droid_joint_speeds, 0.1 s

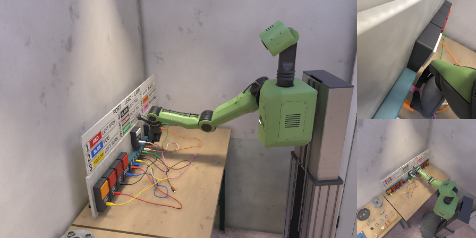R joints 44 28 53 -91 91, 604 -471 43, 24 24 -94, -24 -92 -30, 1, tips 17 35 106, 18 57 109, 7 45 62, -10 43 55. Torso joints 705. Base. Camera 500 1162 877, -3 -92 -39, -100 5 -4

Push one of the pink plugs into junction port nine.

[0.00, 0.00, 0.00, 0.00, 0.00, 1.00, 0.000, 0.000, 0.000, 0.000, 0.000, 0.000, 0.000, 0.000, 0.000, 0.000, 0.000, 0.000, 0.000, 0.000, 0.000, 0.00]
